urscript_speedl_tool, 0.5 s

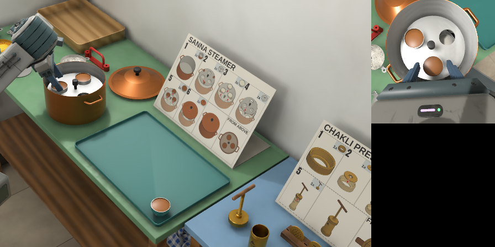R -356 1150 1586, 43 90 8, 17 1 -99, 69. Camera 1271, 5 64 77, 100 -8 0

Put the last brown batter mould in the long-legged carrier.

speedl(in_tool([0.116, 0.155, -0.042, -0.13, 0.04, 0.21]), a=5)
rq_move(95)
